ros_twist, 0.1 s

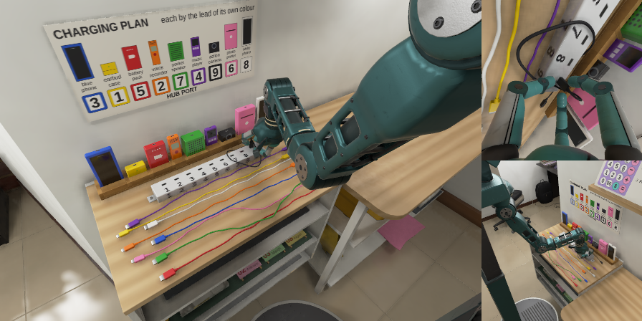R 553 -139 54, 61 3 -80, 80 1 61, 26, tips 0 -21 152, 18 10 153, -19 11 152. Base. Camera 10 283 592, 61 -42 -67, -55 -83 1

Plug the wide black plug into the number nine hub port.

twist: {linear: {x: -0.095, y: -0.002, z: 0.131}, angular: {x: 0.02, y: -0.24, z: 0.00}}
gripper: {position: 0.032}
thumb: {thumb_x: 0.000, thumb_y: 0.000, thumb_z: 0.000}
index: {index_x: 0.000, index_y: 0.000, index_z: 0.000}
middle: {middle_x: 0.000, middle_y: 0.000, middle_z: 0.000}
cmd_vel: {linear: {x: 0.000, y: 0.000}, angular: {z: 0.00}}
